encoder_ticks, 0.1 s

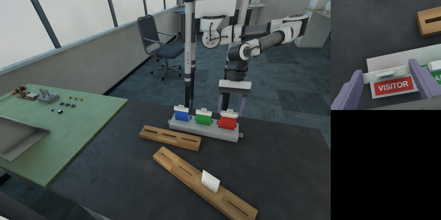R joints -85 98 90 133 108 63 -49, 691 102 122, 52 -4 -85, -8 -100 0, 67. Torso joints 611. Base. Camera 1205 16 523, -74 -27 -62, -27 96 -9
1084,3160,3068,3556,3272,2766,1485,67,611,0,0,2048

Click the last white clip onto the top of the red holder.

1084,3152,3081,3559,3290,2764,1476,57,611,0,0,2048
